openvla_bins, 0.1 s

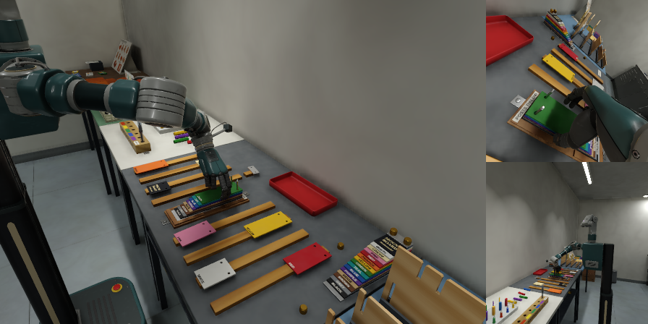R -78 91 973, 0 89 46, 52 39 -76, 62, tips 15 8 125, 24 85 125, 6 85 126, -9 40 66, -21 39 59. Base. Camera 598, 0 -88 -47

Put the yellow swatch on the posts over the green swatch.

137 129 121 128 128 128 166 128 128 128 128 128 128 128 128 128 128 128 128 128 128 128 128 128 128
